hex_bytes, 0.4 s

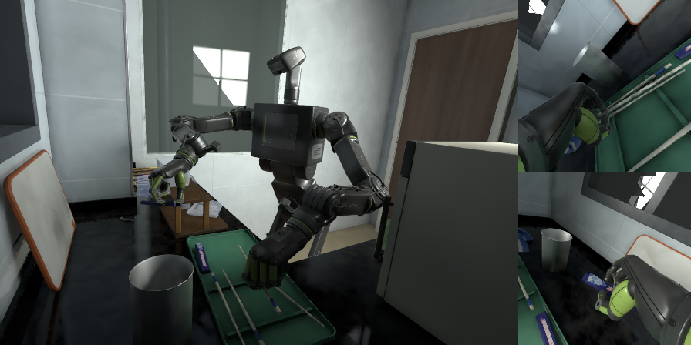R -219 252 625, 7 90 -43, -56 -32 -76, 8, tips 17 30 107, 18 62 108, 6 45 62, -11 42 56, -22 41 51. L 30 349 449, -10 97 -23, 86 20 47, 0, tips 17 -37 106, 19 -53 107, 7 -44 65, -10 -41 58, -21 -41 52. Base. Camera 1214, 2 23 97, 100 -7 0

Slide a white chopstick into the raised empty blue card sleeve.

7FC8007FE800800800FFF8008008008008008008008008008008008008008008008D46D73EE52E711522FFF8008008008008008008017F37F77F37F68017FC7F47F5800800800
